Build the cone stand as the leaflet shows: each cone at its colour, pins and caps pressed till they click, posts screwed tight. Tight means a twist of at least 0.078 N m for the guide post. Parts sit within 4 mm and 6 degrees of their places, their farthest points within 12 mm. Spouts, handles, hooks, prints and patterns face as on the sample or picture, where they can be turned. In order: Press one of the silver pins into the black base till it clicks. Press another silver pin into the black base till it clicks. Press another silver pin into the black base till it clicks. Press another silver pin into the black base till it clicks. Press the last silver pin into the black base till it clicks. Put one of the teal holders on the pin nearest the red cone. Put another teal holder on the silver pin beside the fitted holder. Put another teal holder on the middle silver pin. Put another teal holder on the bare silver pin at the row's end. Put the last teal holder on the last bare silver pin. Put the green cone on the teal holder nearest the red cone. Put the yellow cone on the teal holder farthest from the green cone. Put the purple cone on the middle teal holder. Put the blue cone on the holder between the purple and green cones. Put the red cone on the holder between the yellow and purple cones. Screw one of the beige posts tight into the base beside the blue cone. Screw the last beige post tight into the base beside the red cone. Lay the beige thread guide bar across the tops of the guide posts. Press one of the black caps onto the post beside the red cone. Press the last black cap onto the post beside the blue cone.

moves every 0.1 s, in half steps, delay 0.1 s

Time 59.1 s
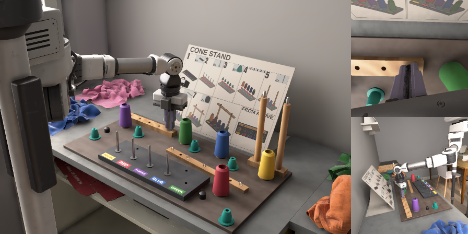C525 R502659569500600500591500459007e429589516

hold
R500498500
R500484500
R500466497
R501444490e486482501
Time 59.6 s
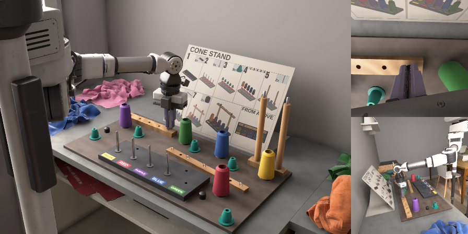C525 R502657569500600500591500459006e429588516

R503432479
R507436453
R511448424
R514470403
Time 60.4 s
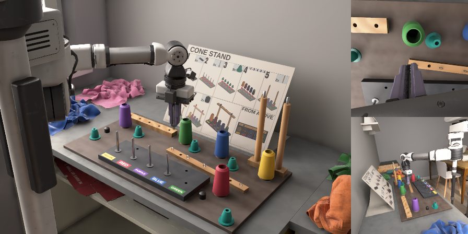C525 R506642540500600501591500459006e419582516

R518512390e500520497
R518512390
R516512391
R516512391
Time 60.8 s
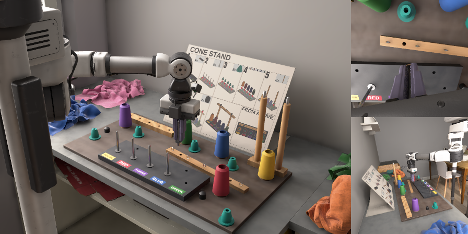C525 R510645517500600501591500459006e419585515

R516512391
R517512394
R517512403e534520504
R513514426e531522501
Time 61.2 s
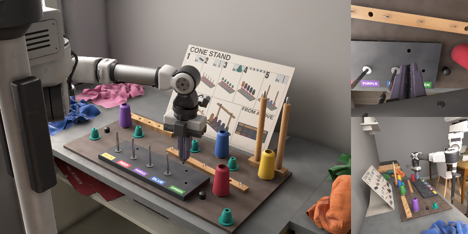C525 R513647495500600501591500459006e424588516

R507518453
R503512479
R500504492
hold
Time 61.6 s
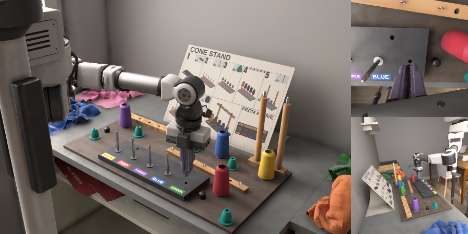C525 R514650487500600500591500459006e429591516

R500500500
R501504501
R501516501
R500528500
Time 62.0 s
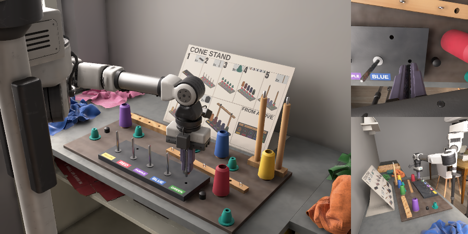C525 R514651486500600500591500459006e429591516

R500530500
R500524500
R500520500
R500518500
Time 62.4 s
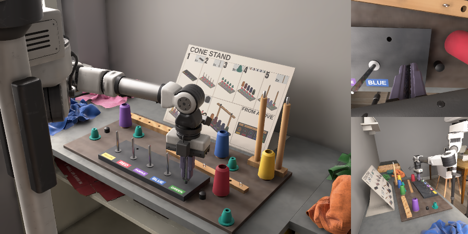C525 R514656486500600500591500459006e429594515

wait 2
R500510500500500500500
hold
R500512500
R500520500
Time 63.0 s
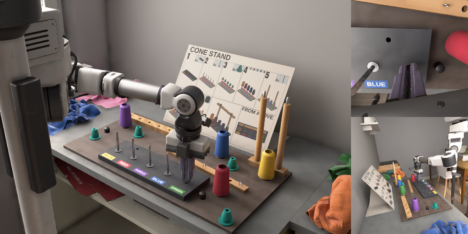C525 R515657486501600501591499459006e429594515

R500530500
R500532500
R500538500
R500538500
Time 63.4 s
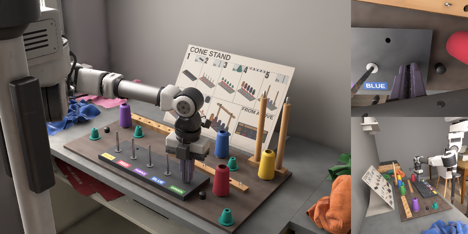C525 R514658486501600501591499459006e429594515

R500530500
hold
hold
R500516500e498514496
R500504500500500500512
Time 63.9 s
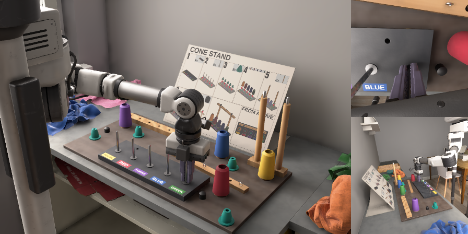C525 R515659487501600501591500459006e429595515

R500502500
hold
hold
hold
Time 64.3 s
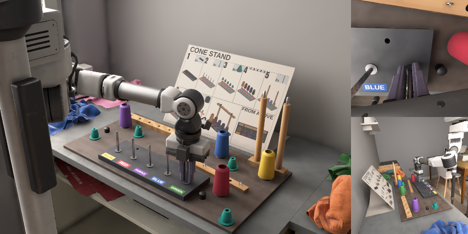C525 R514659486501600501591500459018e429596515

hold
R500496500
R500480500
R500458500500502500524
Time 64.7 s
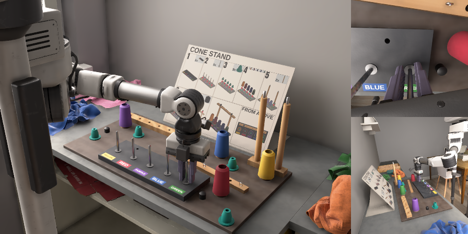C525 R514659486501600501591500459018e428596515

R500430500500506500500
R503408497500508500500e508458509
R508398488500510500500e518454510
R517402475500512500500e533452511
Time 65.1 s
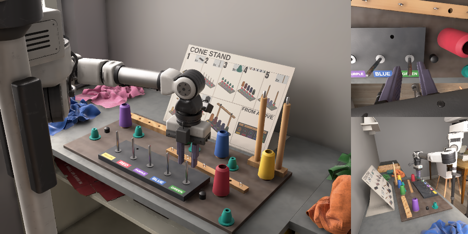C525 R515643486501600501589499455035e429589516

R533428451499514501500e561462509
R546462431499514501500e585482504
R555500418500512500500e596504497
R557528415500512500500
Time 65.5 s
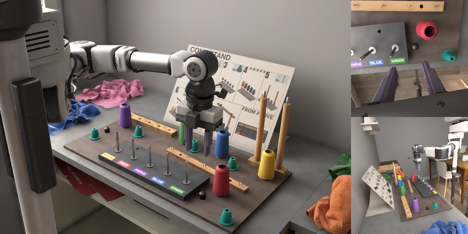C525 R522630475501600500585500447042e440582518

R556548416500512500500
R552558421500512500500
R548564428499510499500
R542566438499508499500
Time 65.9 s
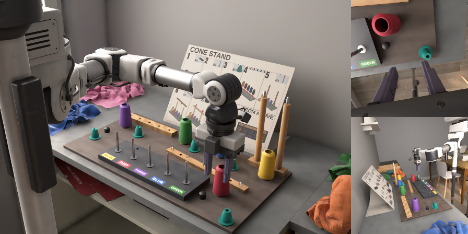C525 R533640458500600501580500440042e461585515

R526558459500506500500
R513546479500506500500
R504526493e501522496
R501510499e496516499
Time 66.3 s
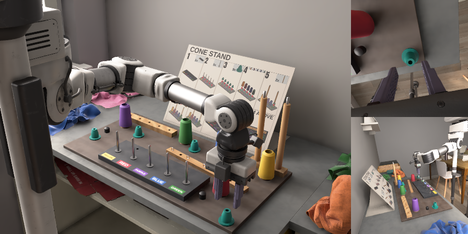C525 R538651450500600500577500436042e471591511

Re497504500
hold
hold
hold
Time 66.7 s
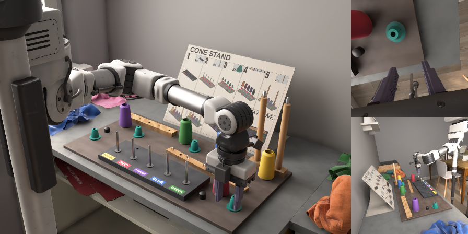C525 R538652450500600500577500436042e471592511

R510500519
R519500536
R521502540
R516508533
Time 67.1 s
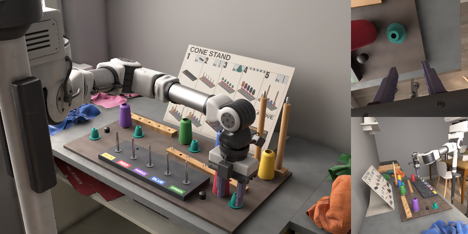C525 R541652455500600500577500436042e470592511

R510526519501500499500
R502546507
R500550500
R500540500
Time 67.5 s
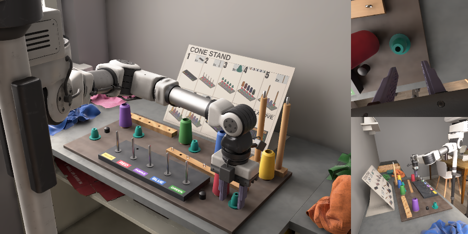C525 R542658458501600500577500436042e469593511

R500522500
hold
hold
R500500500500500500478
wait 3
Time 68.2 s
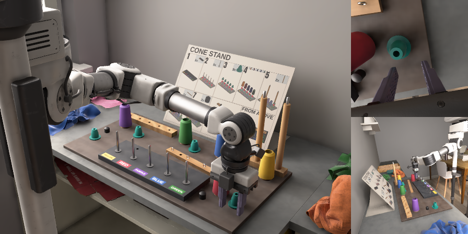C525 R543662459501600500577499436042e469595511

hold
hold
R500496500
R499480501e495498503
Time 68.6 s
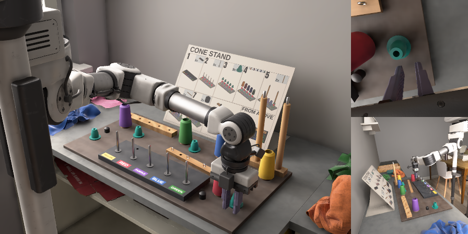C525 R543662458501600500577499436020e469595511

R495462503
R478442518
R462430536
R445432553
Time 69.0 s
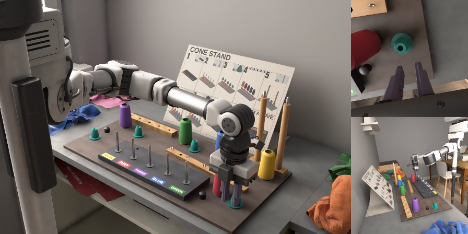C525 R541655460501600500577499436020e467592512

R435444560e411472525
R430450566e402476520
R429454568e400476513
R431456565
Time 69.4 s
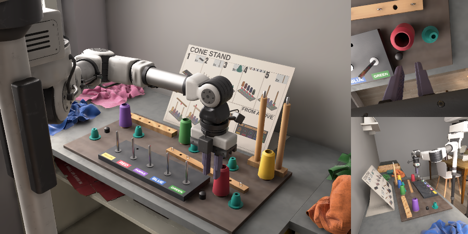C525 R528643472501600500577499436020e449586517

R437464559
R456488544
R473508527
R489512512
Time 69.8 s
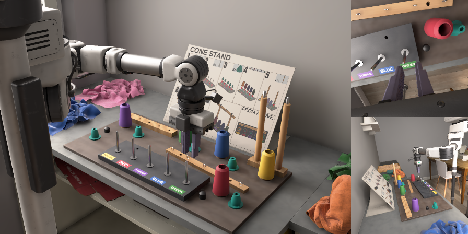C525 R515636484501600501577499436020e430581518

R496506504
hold
hold
R510486495500494500522
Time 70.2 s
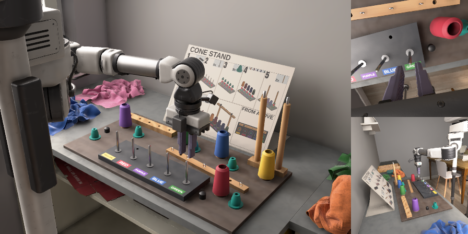C525 R514638485501600501577500436020e429582517

R521476489500488500500
R545476476500482500500
R569486462500476500500
R585498453500470500500e603506498
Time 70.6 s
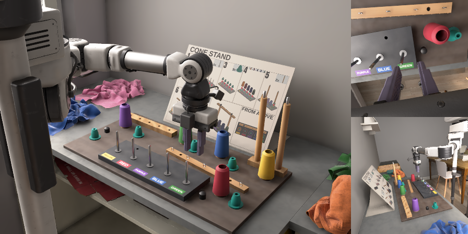C525 R520634482501600501583500444037e435580518

R589510451500468500500e608516490
R585526453500468500500
R580542456500470500500
R563560465501470499500
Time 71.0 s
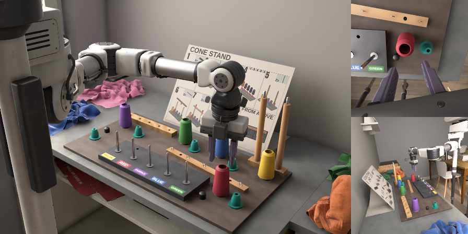C525 R538637472500600500593500464042e457582516

R545572473500472497500
R523566486499478499500
R510548495499484499500
R503524500
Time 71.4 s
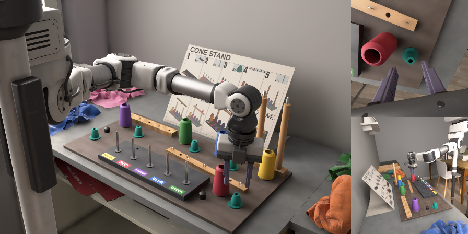C525 R546650467500600500598500482042e468588513

hold
hold
hold
R500512500
R500526500
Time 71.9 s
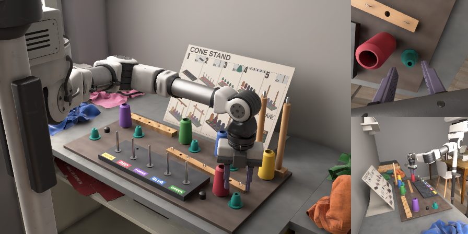C525 R547652467501600500599499484042e468590512

R500538500
R500542500
R500538500
R500528500
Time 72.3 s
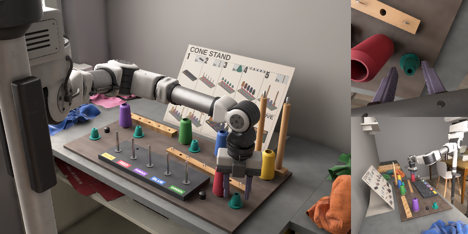C525 R547660467501600500599499484042e468593511

R500514500
hold
hold
R500500500500500500478
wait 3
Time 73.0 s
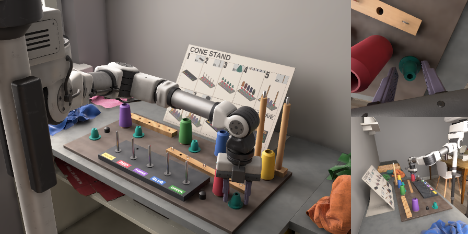C525 R547662467501600500599499484042e468595511

hold
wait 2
R500500500500500500495
R496490499e497504500
R489474498
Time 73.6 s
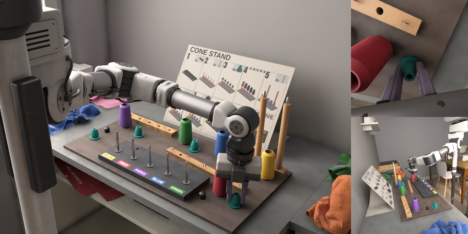C525 R547662467501600500599499484025e468595511

R466460493
R436452488
R413446492
R407440505
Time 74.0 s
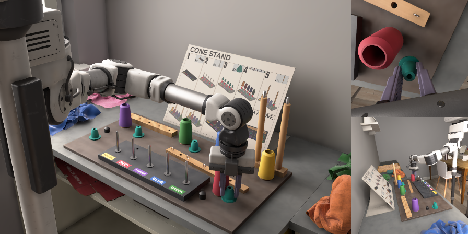C525 R537654465501600500599499483025e458591515

R411438528e408470519
R421438550e402468514
R436442569e404470508
R452448578
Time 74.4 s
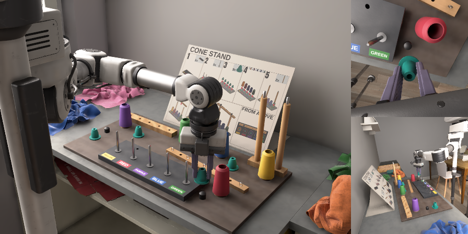C525 R522643471502600500599499483025e443586517

R469470568
R482496548
R493512526
hold
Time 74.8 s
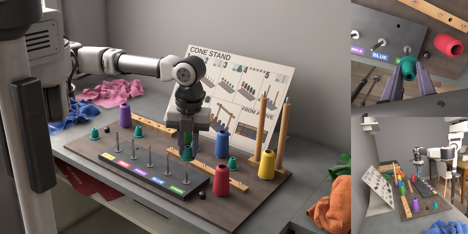C525 R514636484501600500599499483025e430582518

hold
R500500500
hold
R500508500
R500520500
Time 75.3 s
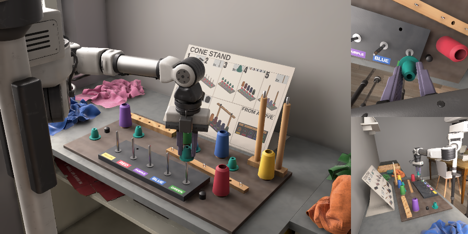C525 R514637485501600500599499483025e429582517

R500536500
R500550500
R500562500
R500566500
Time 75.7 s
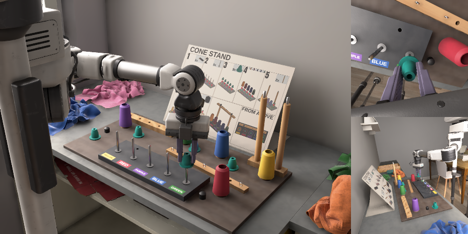C525 R514644485501600500599499483025e429585517

R500558500e501534493
R500542500
R500524500
hold
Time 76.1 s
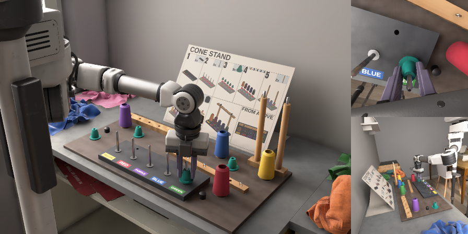C525 R514656486501600500599499484025e429591516

hold
hold
R500500500500500500511
hold
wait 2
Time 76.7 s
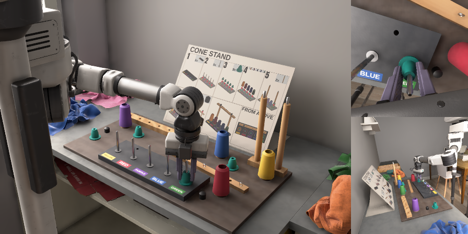C525 R514657486501600500599499484027e429592516

hold
hold
R500490500
R500474500
R500456500
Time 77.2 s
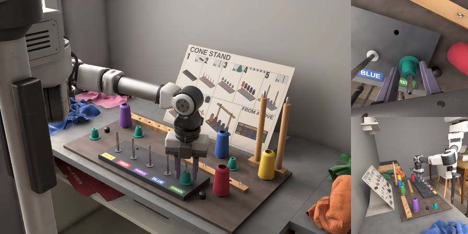C525 R514656486501600500599499484036e429592516

R500444500
R503438503500502500500
R509442505500506500500
R522460517500514500506
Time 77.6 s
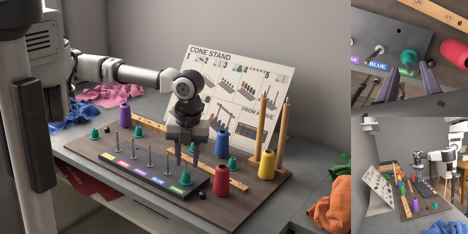C525 R514644486501600500598499482036e429586517

R544486534500522500500e534494504
R565508550500528500500e551502503
R578522559500530500500e560504502
R583526563500530500500e568506499
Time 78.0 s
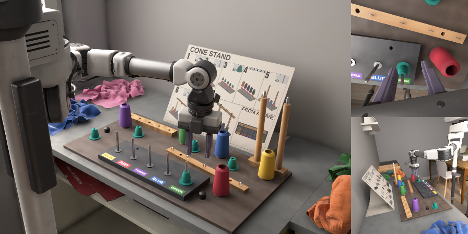C525 R524642493501600500594499467042e435583518

R583526563503530500500
R581526562501530499500
R580526561501530499500
R567526551501528499500
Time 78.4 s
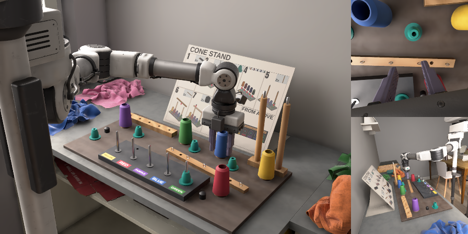C525 R542647506501600500585499447042e450584517

R546528536501522499500
R525522520501512499500
hold
R503502503
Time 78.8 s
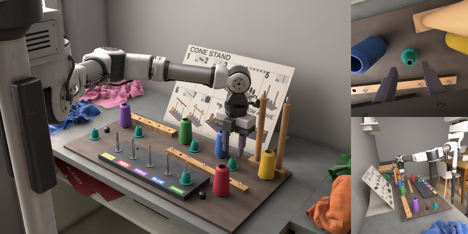C525 R550652513501600500577499437042e459585515

R500500500500500500500
hold
R500500500
R500506500
R500518500
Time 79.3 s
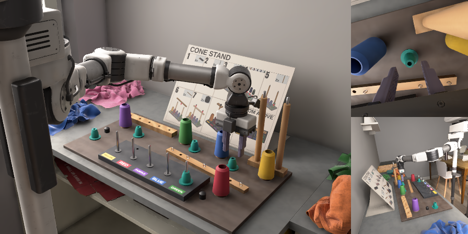C525 R550652513501600500577499437042e460585515

R500532500
R500542500
R500542500
R500532500
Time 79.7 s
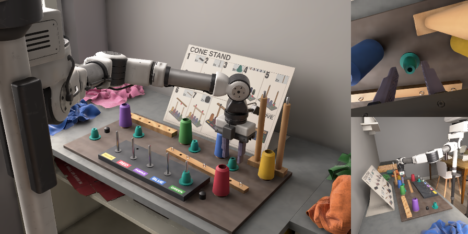C525 R550659513501600500577499437042e460588515

R500520500
hold
hold
hold
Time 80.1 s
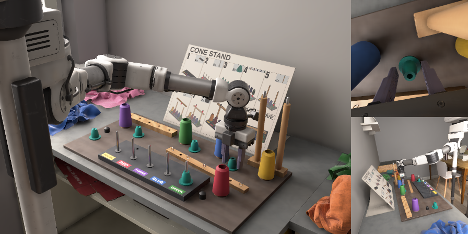C525 R550662513501600500577499437042e460590514

R500500500500500500479
hold
hold
hold
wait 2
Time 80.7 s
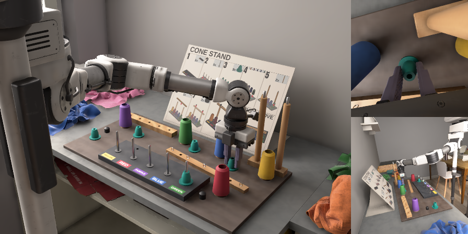C525 R550662513501600500577499437024e460590514

R496492499
R490478496500500500495
R471464490e468488509
R444456482e443486513
R422452476e423484514
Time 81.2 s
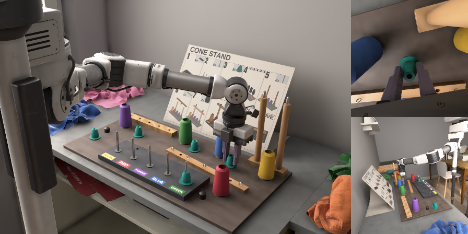C525 R548658512501600500577499437024e457589515

R412452472
R408452468
R408452468
R408452468
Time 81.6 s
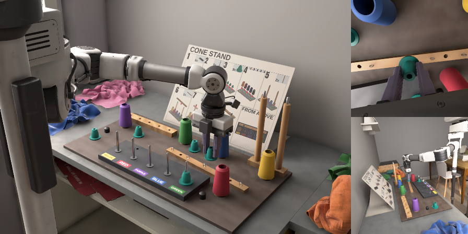C525 R530649506502600501577499437024e440584518

R408454468
R409456470
R415460472e417484485
R429474477
